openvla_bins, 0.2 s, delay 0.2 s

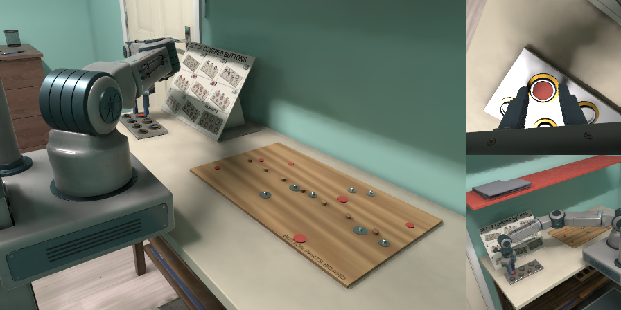R -350 -167 1401, -2 90 43, 95 15 -27, 36. Base. Camera 484, 2 -90 -43

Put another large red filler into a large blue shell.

138 122 115 128 131 129 85 128 128 128
